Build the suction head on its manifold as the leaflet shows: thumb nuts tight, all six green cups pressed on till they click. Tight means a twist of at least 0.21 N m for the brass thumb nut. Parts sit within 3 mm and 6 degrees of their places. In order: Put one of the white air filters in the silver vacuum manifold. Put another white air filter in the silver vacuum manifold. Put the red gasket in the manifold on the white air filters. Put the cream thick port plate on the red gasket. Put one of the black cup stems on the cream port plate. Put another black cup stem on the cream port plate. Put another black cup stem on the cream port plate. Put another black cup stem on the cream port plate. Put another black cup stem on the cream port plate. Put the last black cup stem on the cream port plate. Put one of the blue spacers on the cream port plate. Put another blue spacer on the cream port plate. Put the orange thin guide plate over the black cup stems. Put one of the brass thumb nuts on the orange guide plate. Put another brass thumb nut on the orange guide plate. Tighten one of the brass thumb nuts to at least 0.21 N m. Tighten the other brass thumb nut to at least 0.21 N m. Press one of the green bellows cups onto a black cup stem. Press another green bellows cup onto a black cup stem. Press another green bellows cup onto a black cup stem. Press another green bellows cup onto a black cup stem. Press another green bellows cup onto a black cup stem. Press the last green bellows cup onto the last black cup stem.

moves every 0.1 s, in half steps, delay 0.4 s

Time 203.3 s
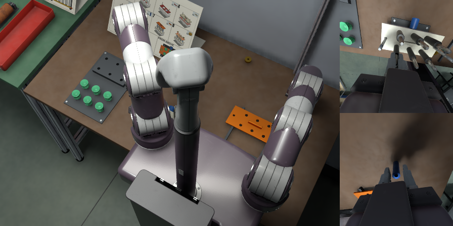C562 R617881457500600500585500447036e595773414 L469849443501600500585499447009e468723441

hold
R499494496 L501494496
R499478496 L501484496
R491458494 L500468498
R468436487 L500454498500500502500
R444424477 L509450506
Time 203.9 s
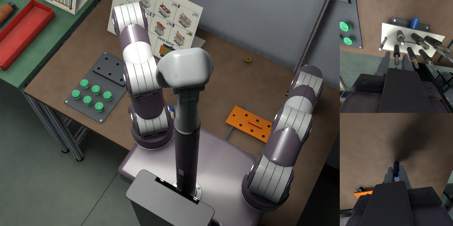C562 R617881457500600500585500447018e594773414 L468849443501600500585499447036e468723441

R425422469 L531460525
R416428465 L555478549e547488500
R414432464 L570504565e552512524
R412432464 L577528568500502498500e553534545
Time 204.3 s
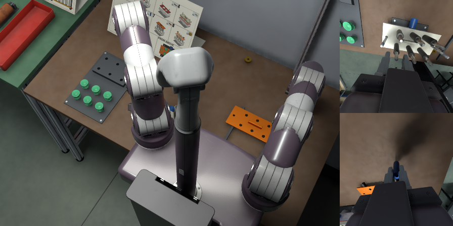C562 R613871456501600501585500447018e591758413 L469842443500600500585500447036e471714434

R412432464 L574548564e552552559
R412430464 L568558560e552562561
R412430464e469460485 L565564558e549568554
R414432464 L565566556
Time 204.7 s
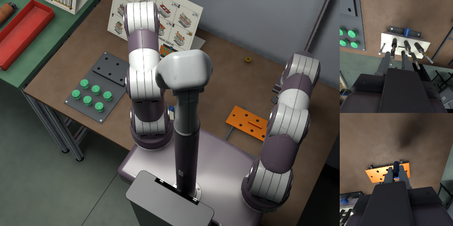C562 R597858450501600501585500447018e583744411 L478839452499600500585500447036e479714436

R418434465 L565568556
R427440467 L563568555
R444454475498498502500 L562566551
R463470483 L555556545
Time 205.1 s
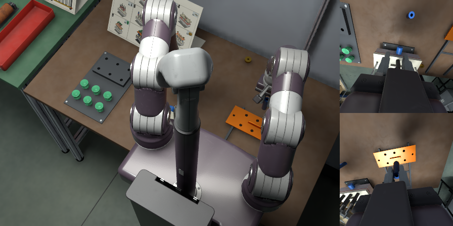C562 R577842442500600500585500447018e568724403 L495852467500600499585500447036e492730450

R481484492 L542544534
L528528523
L514514509
hold
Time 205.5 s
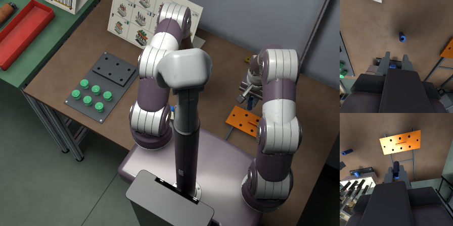C562 R563831437501600500585500448018e560716395 L508866479500600499585500447036e501745458

L500498498
hold
hold
L500506498
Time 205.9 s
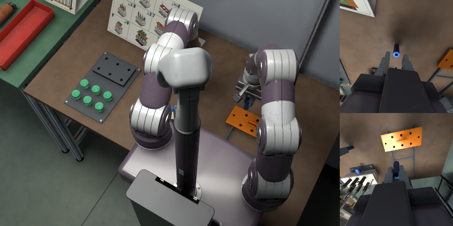C562 R561830436500600500585500448018e560716395 L513871484500600499585499447036e503750459

L500516498
L501528496
L501536496
L501532496
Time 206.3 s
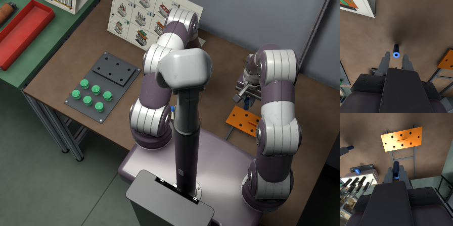C562 R561830436500600500585500448018e560716395 L513871484501600500584499447036e503750459

L498522498
L500510498
hold
hold
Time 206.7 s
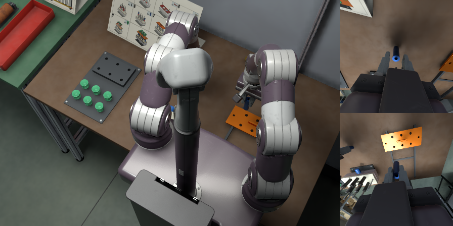C562 R561830436500600500585500448018e560716395 L513877484500600500584499447036e504755461

hold
L498498498500500502464
hold
hold
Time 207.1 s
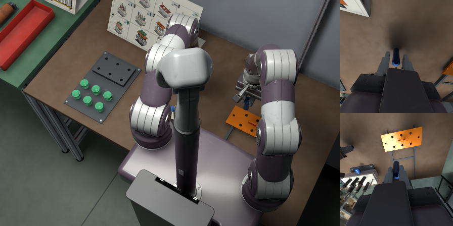C562 R561830436500600500585500448018e560716395 L513881484501600500584499447036e504758461

hold
hold
hold
L500490498
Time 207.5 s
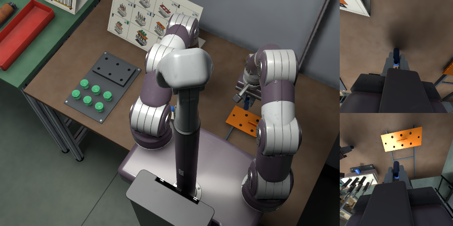C562 R561830436500600500585500448018e560716395 L512881483500600500584500447018e504758461

L500478498
L504456493
L506432481
L511414468
L514410458
L516410454
L516410454
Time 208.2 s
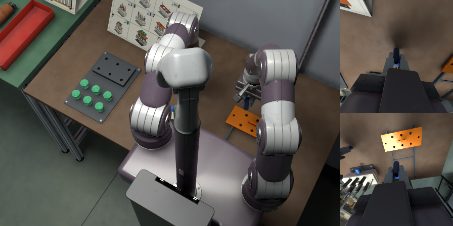C562 R561830436500600500585500448018e560716395 L513876483500600500585500447018e504754460

L517410453
L516410454
L516412454
L514418456
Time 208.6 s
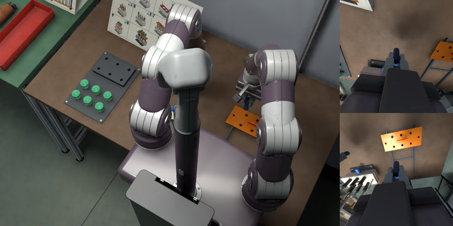C562 R561830436500600500585500448018e560716395 L516855475500600501585500447018e505732449

L512430464
L510448474
L506468483
hold
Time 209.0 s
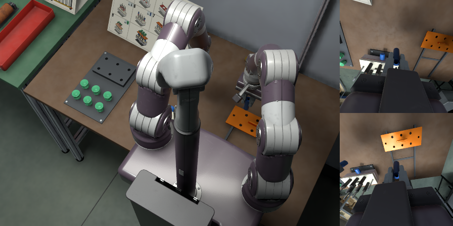C562 R561830436500600500585500448018e560716395 L519839467500600501585500447018e504720439

L501496496500500500500
hold
hold
B498503500
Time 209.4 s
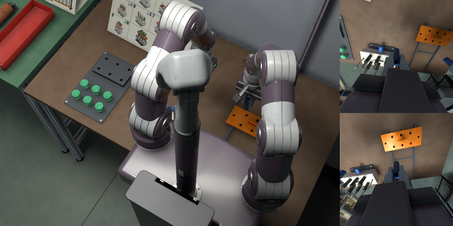C562 R561830436500600500585500448018e560716395 L521827461500600500585500447018e501711430

B493510500
B485521499
B477532499
B471540499
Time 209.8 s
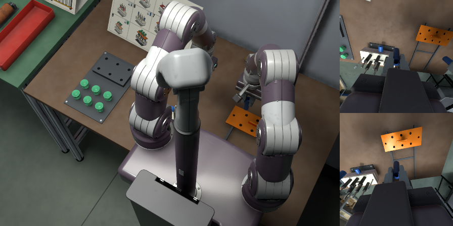C562 R561830436500600500585500448018e560716395 L521828461500600500585500447018e501711430

B467546499
R496498499 L494498499 B464550499
B463551499
B465549499
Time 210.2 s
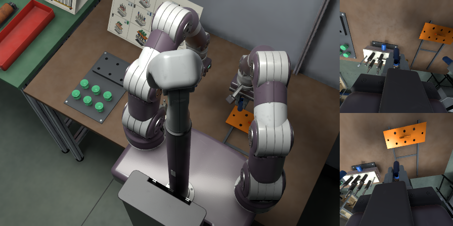C562 R553830435499600500585501448018e550716394 L513828460499600500584501446018e491711429

B468544499
B473537499
B480528500
B488517500
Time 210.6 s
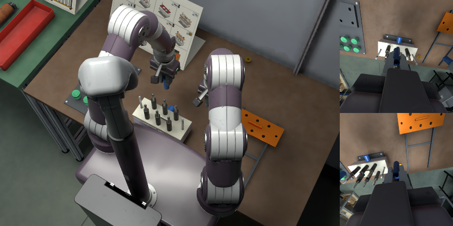C562 R526830433500600500585500448018e525716393 L486827458500600500584500446018e466711427

hold
hold
hold
hold
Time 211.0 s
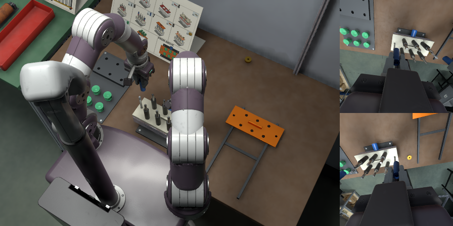C562 R506830432500600500585499447018e505716391 L465827457500600500584500446018e447711426

hold
hold
hold
hold
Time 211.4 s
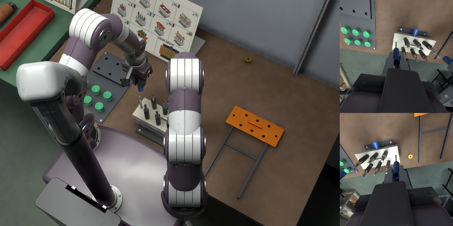C562 R506830432500600500585500447018e504716391 L465827457500600500584500446018e445711426

hold
R504508499 L505516497
R502516498 L503528497500498500500
R502514498 L500522498
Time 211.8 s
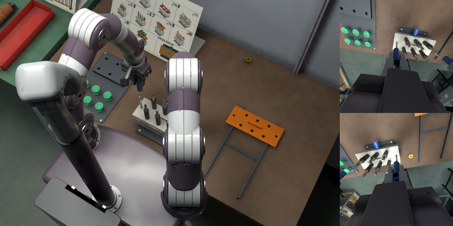C562 R504830432500600500585500447018e503716391 L464827457500600500584500446018e445711426

hold
hold
R498496498
hold
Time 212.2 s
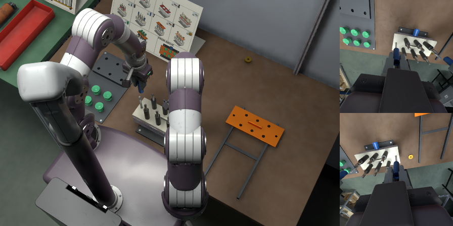C562 R505832432500600499585500447018e504718393 L465831457500600500585500447018e447714428

hold
hold
hold
hold
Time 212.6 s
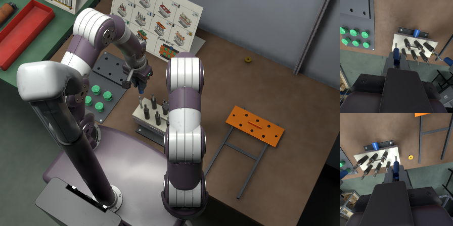C562 R505832432500600500585500447018e504718393 L465832457500600500585500447018e447714428

R499498496
R497500493
R496502491502500500500
R494502488
R492502488
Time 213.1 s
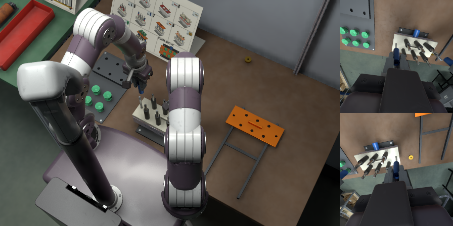C562 R505832432500600500585500447018e504718393 L465832457500600500585500447018e447714428

R492502488
R494504490
R497508493
R499510496
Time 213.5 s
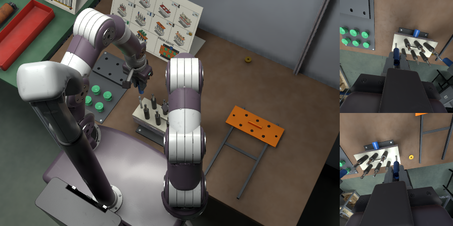C562 R505833431500600501585500447018e503717392 L465832457500600500585500447018e447714428

R501510496
R500510498
R500508498
R500508498
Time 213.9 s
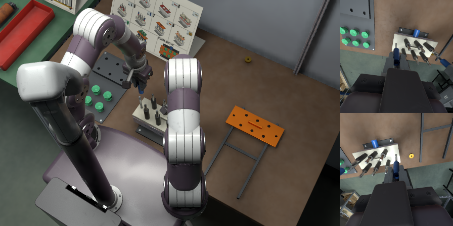C562 R503834430500600500585500447018e503718392 L465832457500600500585500447018e447714428

R500510498
R500510498
R500510498
R500510498
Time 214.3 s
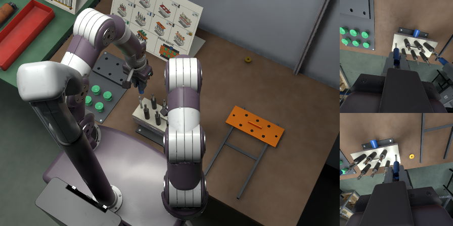C562 R504837430500600500585500447018e503719394 L465832457500600500585500447018e447714428

R500510498
R498510498
R498510498
R500498498
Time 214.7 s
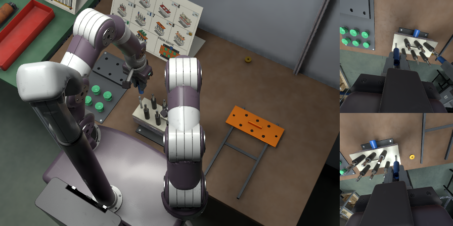C562 R504839430500600500585500447018e503721395 L465832457500600500585500447018e447714428

hold
hold
hold
hold
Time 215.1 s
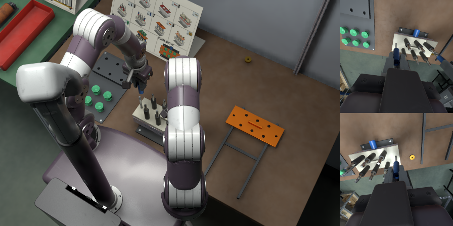C562 R504840430500600500585500447018e503722396 L465832456500600500585500447018e447714429

hold
R494500501502500500500
R491500502
R500500498
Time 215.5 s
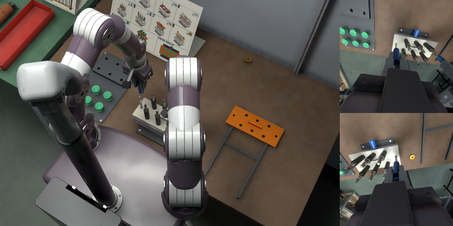C562 R504840430500600500585500447018e503722396 L465832457500600500585500447018e447714428

R508500492
R502502490
R494500490
R498500500
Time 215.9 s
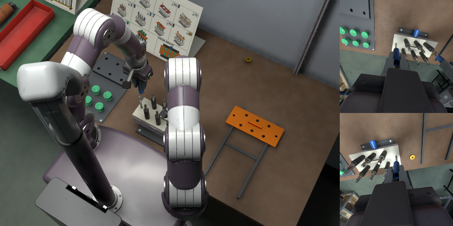C562 R503840430500600500585500447018e502722396 L465832457500600500585500447018e447714428

R504498509
R503498507
R498498498
R498502498
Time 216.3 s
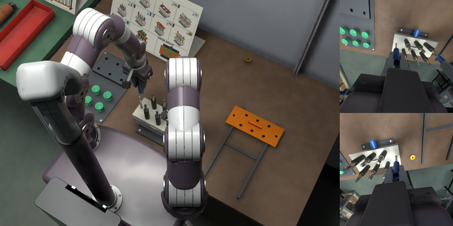C562 R503840429500600502585501447018e502721395 L465832457500600500585500447018e447714428

R498506498
R500506498
hold
R498498498
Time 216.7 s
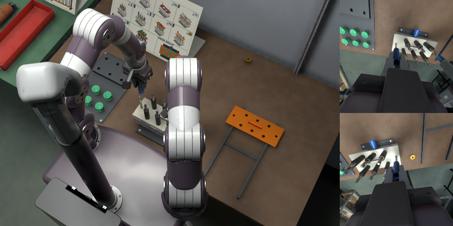C562 R503840430499600501585501447018e503722396 L465832457500600500585500447018e447714428

hold
hold
hold
R500520498
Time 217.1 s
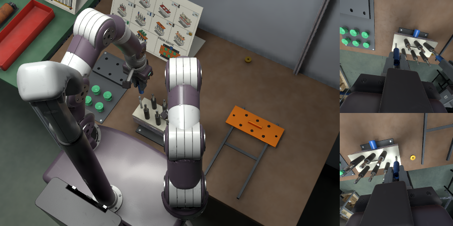C562 R503842430499600501585501447018e503723396 L465832457500600500585500447018e447714428

R500540498
R500552500
R500554500
R500544500
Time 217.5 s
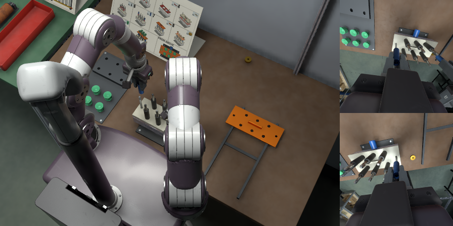C562 R503843430500600501585501447018e503724397 L465832457500600500585500447018e447714428

R500530500
R500520500
R500514500
R500508500
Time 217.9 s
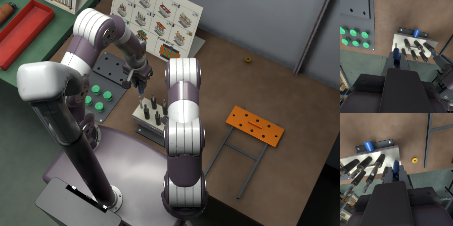C562 R503853430500600501585501447018e503731402 L465832457500600500585500447018e447714428

hold
hold
L499500496
L497500493
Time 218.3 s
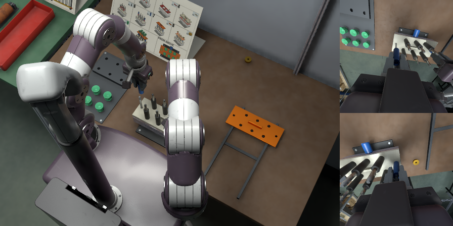C562 R503858430500600501585501447018e503735404 L465832457500600500585500447018e447714428

L496502491
L494502488
L494502488
L494502488
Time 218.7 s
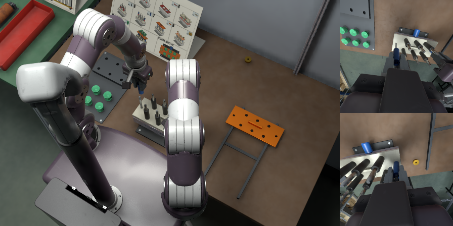C562 R503858430500600501585501447018e503735404 L465832456500600500585500447018e447714428

L496502491
L497506493
L499510496
L498510498
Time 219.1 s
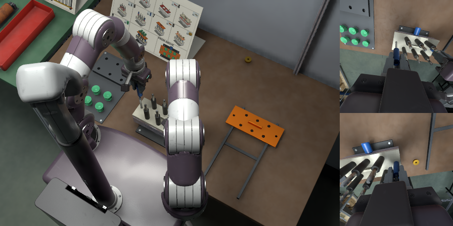C562 R503858430500600501585501447018e503735404 L464833454500600500585500447018e446714428

L500510498502500498500
L500510498
L500510498
L500508500
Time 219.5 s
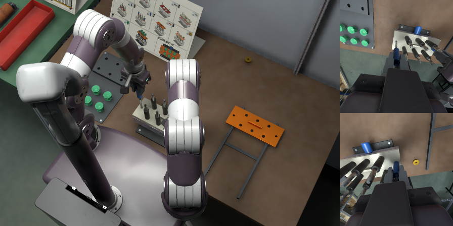C562 R503858430500600501585501447018e503735404 L463835453500600500585500447018e447715428

L500510500
L500510498
L500510498
L500510498
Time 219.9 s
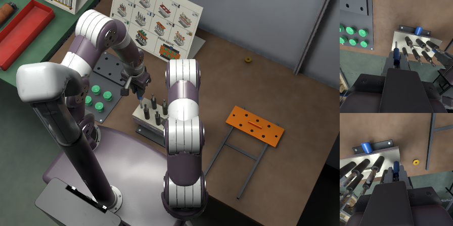C562 R503858430500600501585501447018e503735404 L463837453500600501585500447018e447716429

L500510498
L500508498
hold
R500498500 L500498500
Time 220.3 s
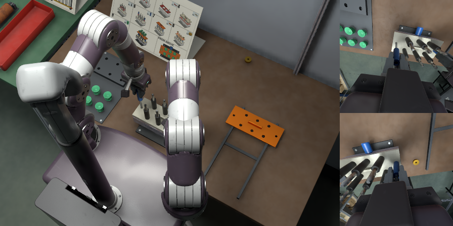C562 R503858430500600501585501447018e503735404 L463840453500600501585500447018e448718431

hold
hold
hold
hold
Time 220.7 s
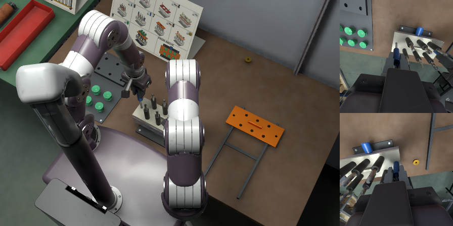C562 R503858430500600501585501447018e503735404 L463840453500600501585500447018e449719431

hold
L494500501
L491500502
L501502496
L508502492
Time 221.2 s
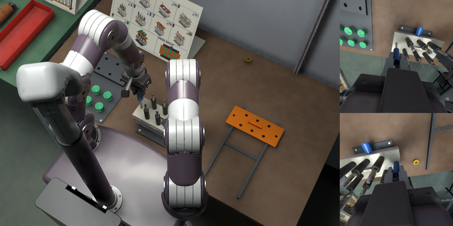C562 R503858430500600501585501447018e503735404 L463840453500600501585500447018e449719431

L503502488
L494498492
L498498500
L505498507
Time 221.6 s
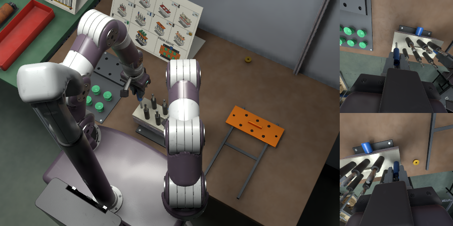C562 R503858430499600501585501447018e503735404 L463840453501600501585500447018e448718431

L503498505
L498498498
L498502498
L498506498
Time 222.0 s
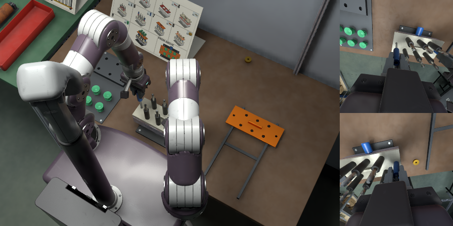C562 R503858430500600501585501447018e503735404 L463840453501600501585500447018e449719431

hold
hold
hold
L500520498
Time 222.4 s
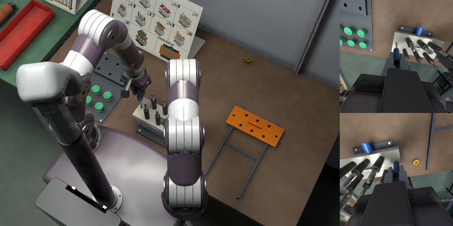C562 R503858430500600501585501447018e503735404 L463840453501600501585500447018e449719431

L500542498
L500554498
L500552498
L498542498
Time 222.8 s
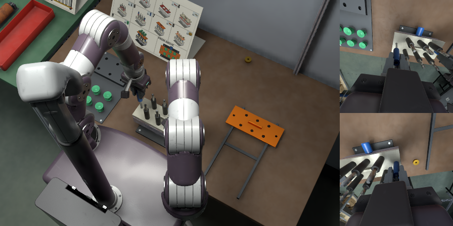C562 R503858430500600501585501447018e503735404 L463841453501600501585500447018e449719432

L498530498
L499522496
L500514498
L500506498
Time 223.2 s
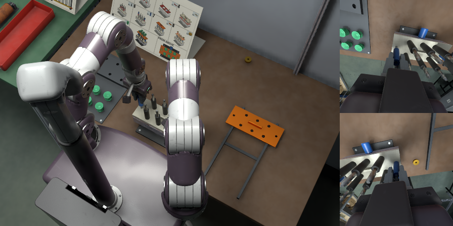C562 R503858430500600501585501447018e503735404 L463852454500600500585500447018e452728437

hold
hold
R500500500500500500528 L500502498500500500528
hold
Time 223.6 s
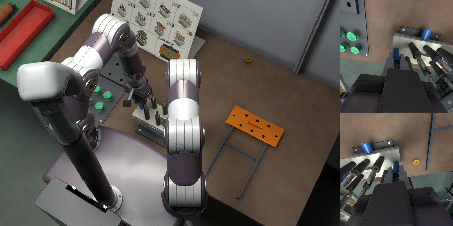C562 R503858430500600501585501447018e503735404 L463857454500600501585500447018e454733440

hold
hold
L499496496
hold
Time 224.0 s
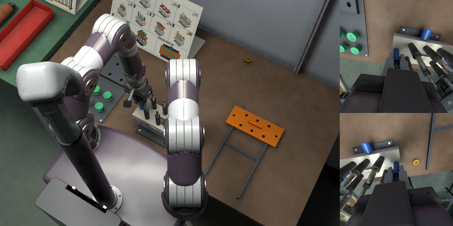C562 R503858430500600501585501447020e503735404 L463857454501600501585500447030e454733440

R499488496 L498484498
R501470496 L500462498
R500448498 L500434498
R501430496 L500412498
